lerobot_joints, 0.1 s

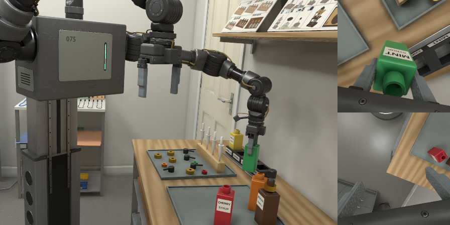R joints 140 -6 -138 91 -34 48 -170, 526 -33 463, 0 0 -100, 0 100 0, 110. L joints 78 61 -99 60 -70 5 102, 494 621 147, 0 0 -100, -22 98 0, 54. Torso joints 871. Base. Camera 1106 -640 598, -65 73 -22, 73 68 7
{"right_j1.pos": 139.7, "right_j2.pos": -5.8, "right_j3.pos": -138.2, "right_j4.pos": 91.2, "right_j5.pos": -34.1, "right_j6.pos": 48.4, "right_j7.pos": -170.0, "right_grip.pos": 100, "left_j1.pos": 78.0, "left_j2.pos": 61.1, "left_j3.pos": -98.7, "left_j4.pos": 59.5, "left_j5.pos": -70.4, "left_j6.pos": 4.7, "left_j7.pos": 102.1, "left_grip.pos": 49, "t1.pos": 871.1, "forward.pos": 0.0, "left.pos": 0.0, "turn_left.pos": 0.0}

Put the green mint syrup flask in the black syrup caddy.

{"right_j1.pos": 139.7, "right_j2.pos": -5.9, "right_j3.pos": -138.3, "right_j4.pos": 91.1, "right_j5.pos": -34.2, "right_j6.pos": 48.5, "right_j7.pos": -170.0, "right_grip.pos": 100, "left_j1.pos": 76.4, "left_j2.pos": 62.6, "left_j3.pos": -96.8, "left_j4.pos": 47.9, "left_j5.pos": -71.7, "left_j6.pos": 7.6, "left_j7.pos": 109.3, "left_grip.pos": 40, "t1.pos": 871.1, "forward.pos": 0.0, "left.pos": 0.0, "turn_left.pos": 0.0}
